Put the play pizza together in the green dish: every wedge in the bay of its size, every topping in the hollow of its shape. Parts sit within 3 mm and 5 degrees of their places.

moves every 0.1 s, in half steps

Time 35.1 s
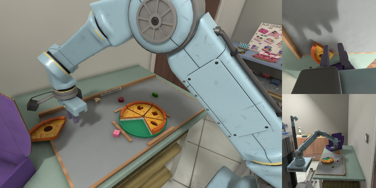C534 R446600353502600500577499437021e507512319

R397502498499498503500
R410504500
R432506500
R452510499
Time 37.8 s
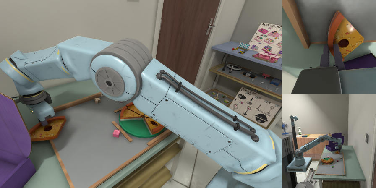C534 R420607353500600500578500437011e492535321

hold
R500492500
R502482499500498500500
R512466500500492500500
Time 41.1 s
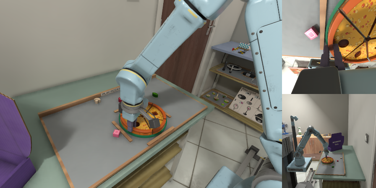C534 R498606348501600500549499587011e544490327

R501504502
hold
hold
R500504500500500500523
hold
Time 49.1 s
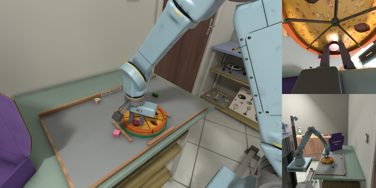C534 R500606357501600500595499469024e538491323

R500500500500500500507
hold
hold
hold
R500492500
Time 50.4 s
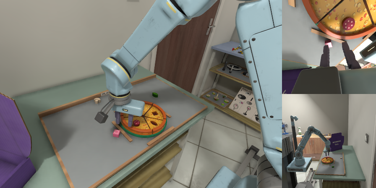C534 R486600349501600500598499478031e534491318

R475516483
R486520492500498500500
R493518497
R500512500
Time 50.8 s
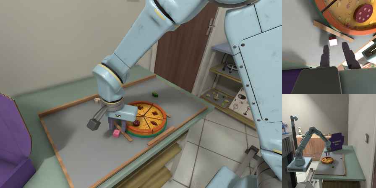C534 R483603347501600500598499480031e530493318

R502506499
hold
hold
hold
R499504503
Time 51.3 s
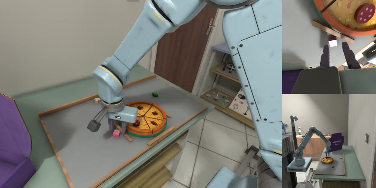C534 R483605347501600500598499480031e530493319

R499510503
R500514500
R500516500
R500514500
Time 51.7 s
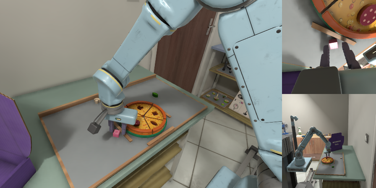C534 R483607347501600500598499480031e529495320

R500510500
R500504500
hold
hold
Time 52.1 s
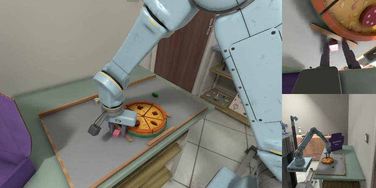C534 R483609347501600500598499480031e528495320

R500500500500500500486
hold
hold
hold
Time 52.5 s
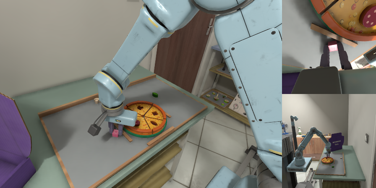C534 R483609347501600500598499480020e528495320

R500498500500500500495
R500490500
R503480501
R508468505501506502500
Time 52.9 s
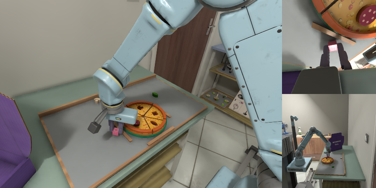C534 R483607347501600500598499480020e529494319

R518460514500514500500
R545464533500532500500
R569474553500550500500
R586486566500560500500e543486516
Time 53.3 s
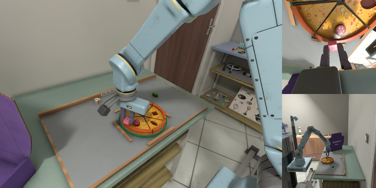C534 R494599356500600500588500453020e537490318

R591494570500566500500
R589500567500564500500
R580500560502560499500
R567502550502548499500
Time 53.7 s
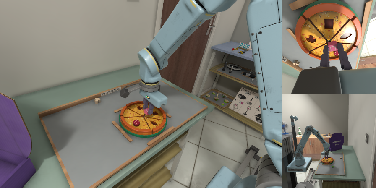C534 R511599369500600500561500421020e544488322

R553504540500538500500
R537510529500526500500
R522516517499516498500
R510518508
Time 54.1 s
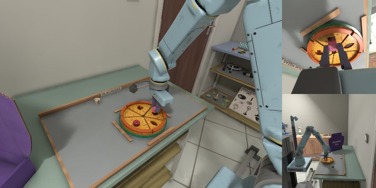C534 R520601375501600500542499409020e545489326

R505514504500502500500
R501508502
R500504500
hold
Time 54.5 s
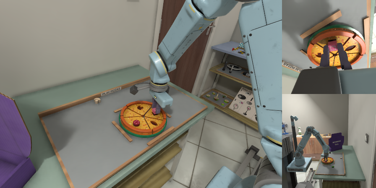C534 R521603376501600500541499409020e544490327

hold
hold
R499502498500502500500
R499504498
R500506500
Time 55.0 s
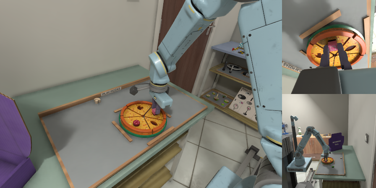C534 R521603375501600500541499409020e543490327

R500508500
R500510500
R500510500
R500508500
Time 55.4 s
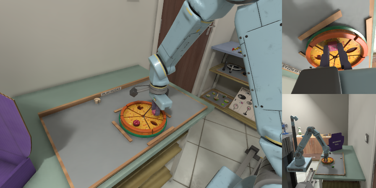C534 R521605375501600500541499409020e543491328

R500504500
R500502500
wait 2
R500502500500500500514
hold
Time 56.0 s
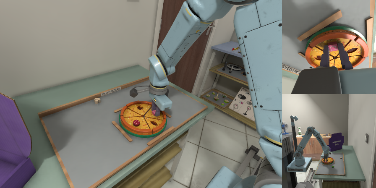C534 R521606375501600500541499409026e542491329

hold
hold
R498494501
R499488503
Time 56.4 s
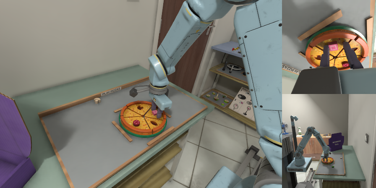C534 R520605376501600500541499409034e542491328

R495480503500502500500
R486476504500504500500
R464478511500508500500
R436486522500514500500
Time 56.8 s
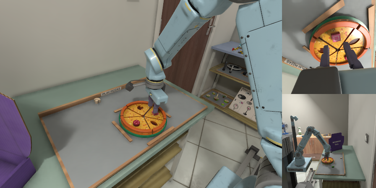C534 R515600378501600500536499407034e542491327

R412492529500520500500
R398498533500522500500
R394500534500524500500
R389502534500524500500
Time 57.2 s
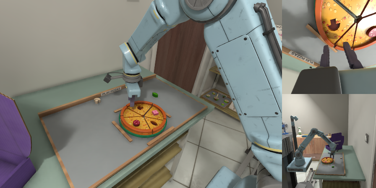C534 R492600385501600499519499402034e529499329

R389500534501524502500
R390500536501524502500
R394502534501524502500
R403506530500520500500
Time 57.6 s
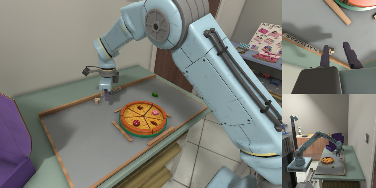C534 R469600392501600499501499400034e515512333

R423510525500516500500
R448516519501512502500
R471518511501506502500
R489518505
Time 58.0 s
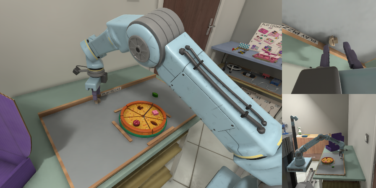C534 R459604396501600500494500400034e507523336

R497514502
hold
hold
hold
R501506502500502500500
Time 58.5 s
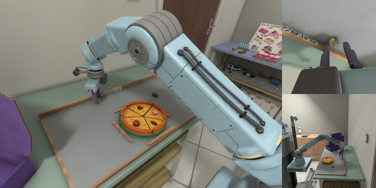C534 R459605396501600500494500400034e507524337

R502512503
R503516501
R502516499
R500514500
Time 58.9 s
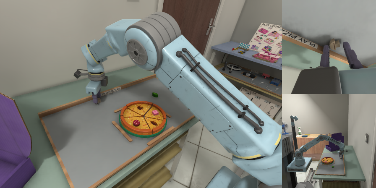C534 R459608396501600500493500400034e506526337

R498510501
hold
hold
hold
R500500500500500500488
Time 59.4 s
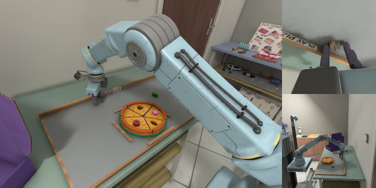C534 R459609396501600500493500400034e506526337

hold
hold
hold
R500500500500500500495
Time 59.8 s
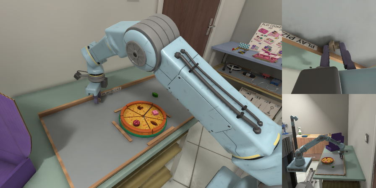C534 R459609396501600500493500400025e506526337

hold
R500498500
R500492500
R502482499
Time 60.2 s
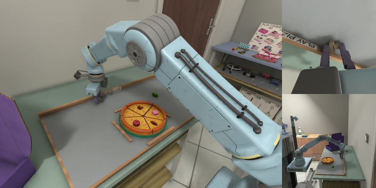C534 R459609396501600500493500400025e506526337

R506468499500494500500
R516458495500482500500e524466497
R533462489500460500500e538452497
R551474484500438500500
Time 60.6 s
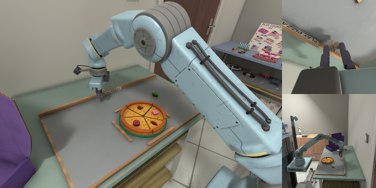C534 R463601395500600500509500400025e511519336

R565486480500424500500
R572494476500416500500
R574498475500412500500
R574500475501412497500
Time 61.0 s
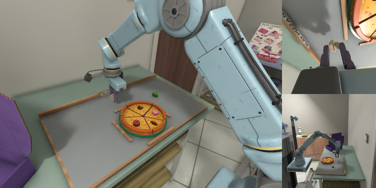C534 R478599390500600500566500425025e524506336

R574500475501414497500
R571500474499414498500
R566500477500420500500
R559500482500428500500
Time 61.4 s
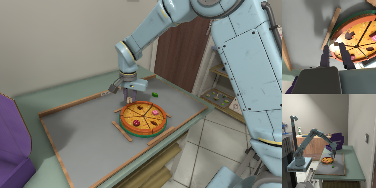C534 R493599384500600500598500480025e537498336

R549500484499440498500
R539504487499452498500
R527512490500468500500
R518516496500480500500
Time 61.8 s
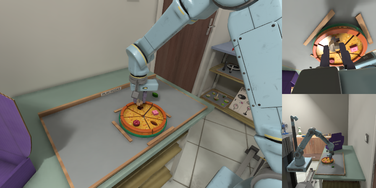C534 R502600381501600500599499517025e544495336

R508516497500490500500
R503514498
R500510500500500500500
hold
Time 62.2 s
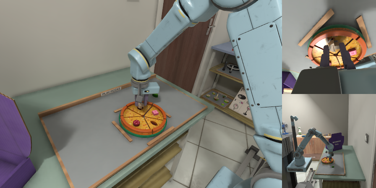C534 R503603381501600500598499522025e544495337

hold
hold
R500502500
R497504499
R497506499
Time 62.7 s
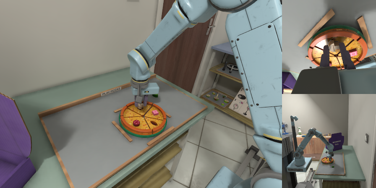C534 R503604381501600500598499522025e543496338

R500508500
R502508499
R500508500
R500506500
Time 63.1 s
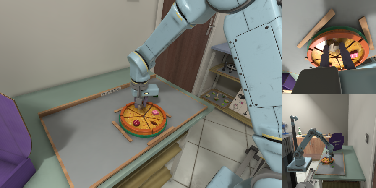C534 R503605381501600500598499522025e543496338

R500504500
R500502500
hold
hold
R500500500500500500510
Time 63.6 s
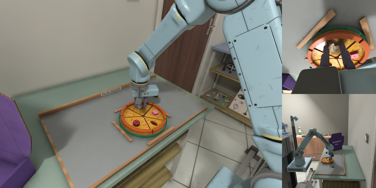C534 R503606381501600500598499522025e542497339

R500500500500500500507
hold
hold
hold
R500492500
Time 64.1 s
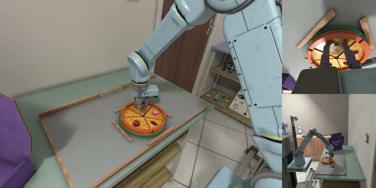C534 R503606381501600500598499522032e542497339

R500484500
R503478505500496500500
R511478517500490500500
R527480540500474500500
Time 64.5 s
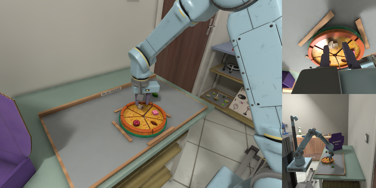C534 R504602382501600500597499525032e545495338

R543486561500460500500
R552494576500452500500e544514548
R556498581500446500500
R555504576500448500500
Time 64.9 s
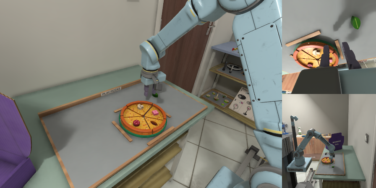C534 R515600398501600500582499557032e554498347

R550506568500454500500
R536512550500466500500
R523518533500478500500
R510518515500490500500
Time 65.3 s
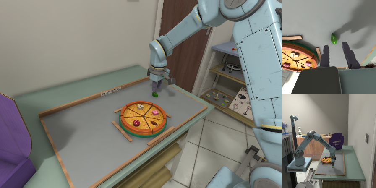C534 R523602409501600500564500577032e559502355

R503516505
R500508500
R500504500
hold
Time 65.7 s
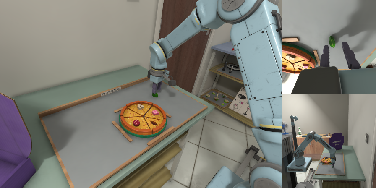C534 R523604410501600500563500577032e559503356

hold
hold
R499506498500494500500
R499512498500488500500
R499516498
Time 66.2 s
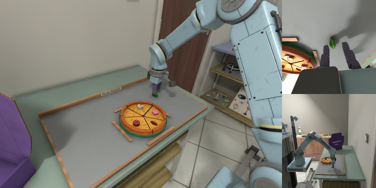C534 R523606409501600500560500580032e559504357

R502518499
R500514500
R500510500
R500504500
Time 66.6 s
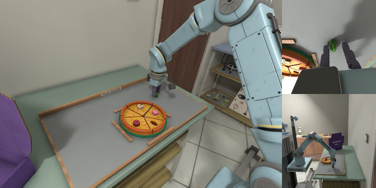C534 R523609409501600500559500581032e559505358

hold
hold
R500500500500500500482
hold
